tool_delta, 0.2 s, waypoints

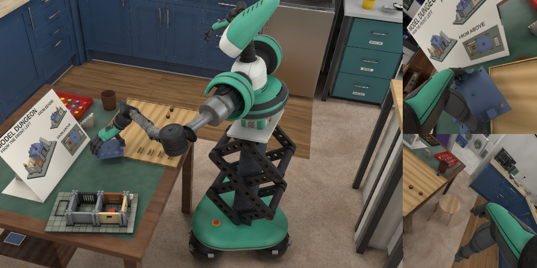R 122 940 1955, -1 100 0, -97 -1 24, 96, tips 15 -12 123, 21 106 124, 4 106 125, -13 107 122, -28 104 102. L -370 1181 1361, -1 100 0, 97 1 25, 96, tips 16 21 118, 21 -115 118, 4 -114 121, -12 -114 117, -28 -106 101. Base. Camera 1255, 2 62 78, 100 -4 0

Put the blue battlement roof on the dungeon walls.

R501499500500500500500t500500500i500500500 L435473490500499467500t497487504i499513504m501508501r500504502l500499499 B500500500
